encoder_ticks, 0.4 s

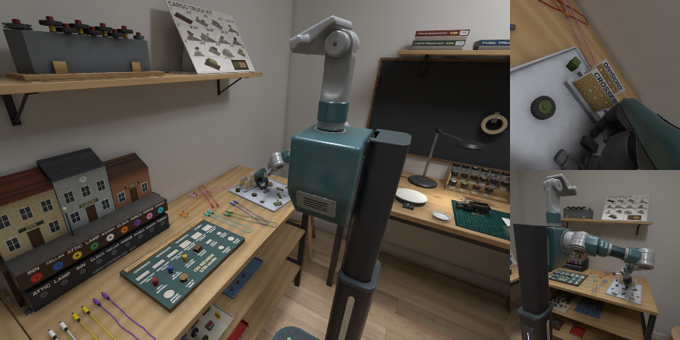R joints 52 77 -86 94 31 -35 49, 503 -453 20, 0 -26 -96, 100 1 0, 11, tips 15 28 124, 15 66 126, 6 44 74, -10 40 66, -22 39 60. Torso joints 746. Base. Camera -118 651 680, 48 -78 -40, -85 -53 2
2641,2920,1068,3122,2401,1655,2606,11,15,28,124,15,66,126,6,44,74,-10,40,66,-22,39,60,746,0,0,2048

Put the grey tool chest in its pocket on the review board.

2641,2921,1068,3123,2401,1655,2606,3,15,33,124,16,58,125,6,44,74,-10,40,66,-21,39,60,746,0,0,2048
